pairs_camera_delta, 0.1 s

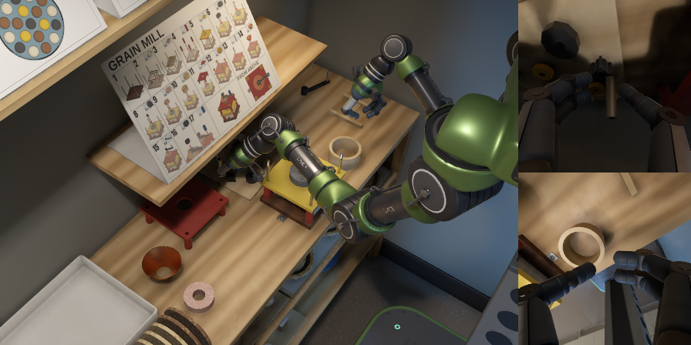R 293 -160 1845, -2 66 75, 91 -29 28, 19, tips 0 -18 129, 12 18 131, -12 17 130. L -81 -8 1816, -32 32 89, -79 43 -43, 31, tips 0 25 145, 12 -23 146, -12 -23 146. Base. Camera 1427, 1 -65 -76

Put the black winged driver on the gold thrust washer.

R: position x=-1 y=+0 z=+0 grip=+15 thumb thumb_x=+0 thumb_y=-11 thumb_z=+10 index index_x=+0 index_y=+10 index_z=+9 middle middle_x=+0 middle_y=+11 middle_z=+10 | L: position x=+0 y=+0 z=+0 thumb thumb_x=+0 thumb_y=+0 thumb_z=+0 index index_x=+0 index_y=+0 index_z=+0 middle middle_x=+0 middle_y=+0 middle_z=+0 | base forward=+0 left=+0 turn_left=+0.0
